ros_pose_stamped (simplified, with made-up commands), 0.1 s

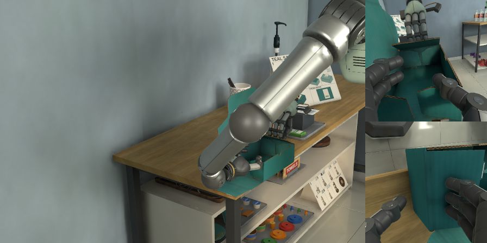R 419 -110 839, 0 52 -85, 2 85 52, 56, tips 0 -38 145, 23 36 146, 0 36 146, -23 36 147. L 404 109 834, -3 -100 -4, -97 4 -23, 41, tips 0 18 144, 23 -40 146, 0 -40 146, -23 -67 147. Base. Camera -365 1400 1473, 61 -73 -32, -77 -63 -4
right_pose: {position: {x: 0.4186, y: -0.1098, z: 0.8389}, orientation: {x: -0.008, y: -0.963, z: -0.271, w: 0.000}}
right_gripper: {position: 0.0555}
right_thumb: {thumb_x: 0.0000, thumb_y: -0.0377, thumb_z: 0.1449}
right_index: {index_x: 0.0230, index_y: 0.0357, index_z: 0.1465}
right_middle: {middle_x: 0.0000, middle_y: 0.0355, middle_z: 0.1463}
right_ring: {ring_x: -0.0230, ring_y: 0.0356, ring_z: 0.1465}
left_pose: {position: {x: 0.4038, y: 0.1093, z: 0.8340}, orientation: {x: 0.440, y: -0.571, z: 0.537, w: 0.438}}
left_gripper: {position: 0.0406}
left_thumb: {thumb_x: 0.0000, thumb_y: 0.0180, thumb_z: 0.1437}
left_index: {index_x: 0.0230, index_y: -0.0401, index_z: 0.1462}
left_middle: {middle_x: 0.0000, middle_y: -0.0403, middle_z: 0.1463}
left_ring: {ring_x: -0.0230, ring_y: -0.0666, ring_z: 0.1469}
base: {forward: 0.0000, left: 0.0000, turn_left: 0.000}

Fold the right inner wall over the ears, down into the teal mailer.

right_pose: {position: {x: 0.4202, y: -0.1086, z: 0.8352}, orientation: {x: -0.007, y: -0.963, z: -0.270, w: 0.002}}
right_gripper: {position: 0.0549}
right_thumb: {thumb_x: 0.0000, thumb_y: -0.0371, thumb_z: 0.1449}
right_index: {index_x: 0.0230, index_y: 0.0361, index_z: 0.1467}
right_middle: {middle_x: 0.0000, middle_y: 0.0354, middle_z: 0.1467}
right_ring: {ring_x: -0.0230, ring_y: 0.0384, ring_z: 0.1468}
left_pose: {position: {x: 0.4032, y: 0.1109, z: 0.8282}, orientation: {x: 0.449, y: -0.566, z: 0.530, w: 0.443}}
left_gripper: {position: 0.0416}
left_thumb: {thumb_x: 0.0000, thumb_y: 0.0190, thumb_z: 0.1437}
left_index: {index_x: 0.0230, index_y: -0.0396, index_z: 0.1461}
left_middle: {middle_x: 0.0000, middle_y: -0.0401, middle_z: 0.1462}
left_ring: {ring_x: -0.0230, ring_y: -0.0686, ring_z: 0.1459}
base: {forward: 0.0001, left: 0.0001, turn_left: 0.000}
